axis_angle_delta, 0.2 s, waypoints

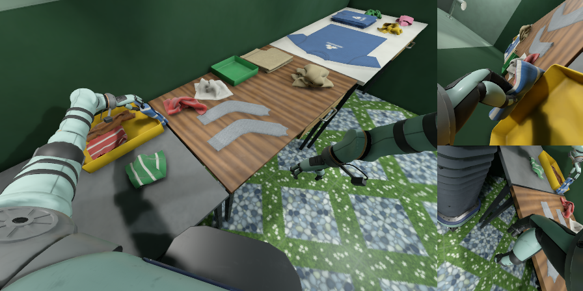R 423 -209 853, 0 -24 -97, 2 97 -24, 53, tips 13 7 104, 18 72 106, 3 72 105. L 585 530 884, 35 -12 -93, -75 55 -36, 1, tips 11 -36 104, 17 -49 104, 4 -49 106. Base. Head 14 49. Camera 121 21 1382, 56 16 -81, 25 -97 -2

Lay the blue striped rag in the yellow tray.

right position: 0.0 0.0 0.0; rotation: 0.62 -0.79 0.03 0.1; gripper: 5.3; thumb: 0.0 0.0 0.0; index: 0.0 0.1 0.0; middle: 0.0 0.0 0.0
left position: -1.0 0.6 -0.8; rotation: -0.75 -0.66 -0.03 1.1; gripper: 0.0; thumb: 0.4 -1.7 -0.7; index: 0.0 0.8 -0.3; middle: 0.0 0.7 -0.3
base: 0.0 0.0 0.0
head: -0.1 0.0
